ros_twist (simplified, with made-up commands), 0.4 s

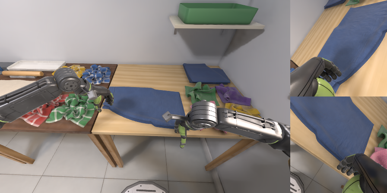R 337 -143 820, -34 1 -94, 94 0 -34, 70, tips 15 4 124, 21 90 125, 4 89 125, -13 89 122, -28 92 108. L 464 218 870, -10 6 -99, -82 56 11, 49, tips 15 -15 125, 21 -79 126, 4 -80 126, -12 -80 121, -28 -82 109. Base. Head 2 45. Camera 103 3 1307, 71 3 -71, 4 -100 0

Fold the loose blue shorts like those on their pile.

right_twist: {linear: {x: 0.000, y: 0.000, z: 0.000}, angular: {x: 0.00, y: 0.00, z: 0.00}}
right_gripper: {position: 0.070}
right_thumb: {thumb_x: 0.000, thumb_y: 0.000, thumb_z: 0.000}
right_index: {index_x: 0.000, index_y: 0.000, index_z: 0.000}
right_middle: {middle_x: 0.000, middle_y: 0.000, middle_z: 0.000}
right_ring: {ring_x: 0.000, ring_y: 0.000, ring_z: 0.000}
right_little: {little_x: 0.000, little_y: 0.000, little_z: 0.000}
left_twist: {linear: {x: 0.068, y: 0.019, z: -0.006}, angular: {x: -0.14, y: -0.14, z: -0.56}}
left_gripper: {position: 0.049}
left_thumb: {thumb_x: 0.000, thumb_y: 0.000, thumb_z: 0.000}
left_index: {index_x: 0.000, index_y: 0.000, index_z: 0.000}
left_middle: {middle_x: 0.000, middle_y: 0.000, middle_z: 0.000}
left_ring: {ring_x: 0.000, ring_y: 0.000, ring_z: 0.000}
left_little: {little_x: 0.000, little_y: 0.000, little_z: 0.000}
cmd_vel: {linear: {x: 0.000, y: 0.000}, angular: {z: 0.000}}
head: {pan: 0.00, tilt: 0.00}
